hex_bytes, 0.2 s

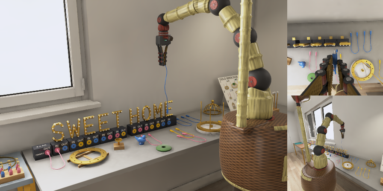R 123 210 1872, -2 100 5, 84 -1 54, 10. Base. Camera 671, -1 22 97, 100 3 0

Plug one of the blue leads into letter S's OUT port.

800800800800800800FFF800800800
